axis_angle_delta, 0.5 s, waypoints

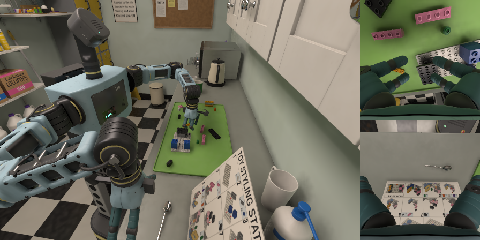R 466 -351 223, 0 0 -100, -25 97 0, 112, tips 19 -95 113, 19 94 113, -19 94 113, -19 -94 113. L 411 237 63, -1 2 -100, 0 -100 -2, 39, tips 19 28 112, 19 -27 112, -19 -28 112, -19 28 112. Base. Camera 646 -520 636, -31 77 -55, 93 37 0

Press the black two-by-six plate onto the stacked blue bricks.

right position: 0.0 0.0 0.0; index: 0.0 0.0 0.0; middle: 0.0 0.0 0.0; ring: 0.0 0.0 0.0
left position: 11.7 5.7 -1.4; rotation: -0.03 0.00 -1.00 42.1; gripper: 3.9; thumb: 0.0 0.0 0.0; index: 0.0 0.0 0.0; middle: 0.0 0.0 0.0; ring: 0.0 0.0 0.0
base: 0.0 0.0 0.0
